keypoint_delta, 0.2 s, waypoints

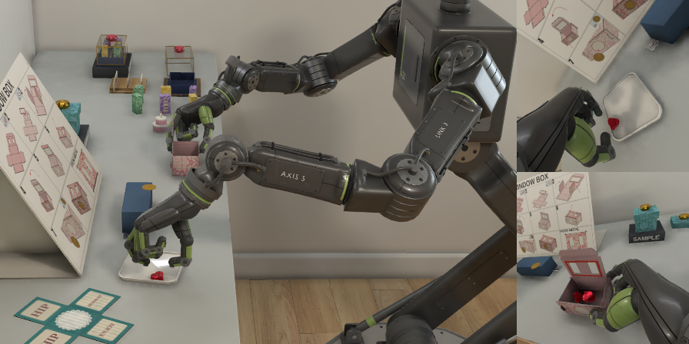R -124 718 1739, -1 64 -76, -100 -1 1, 31, tips 15 20 124, 15 89 125, 6 45 63, -10 43 56, -22 42 51. L -137 728 1231, -1 97 -24, 100 0 -6, 17, tips 17 -25 106, 17 -70 108, 7 -43 74, -10 -41 66, -21 -39 59. Base. Camera 1576, 1 41 91, 100 -4 0

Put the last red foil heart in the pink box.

R500501500485499500515499499t501510499i501491501m500500501r500500500l500500500 L498513501505499500496499501t500501500i500500500m500500499r500500500l500500500 B500500500
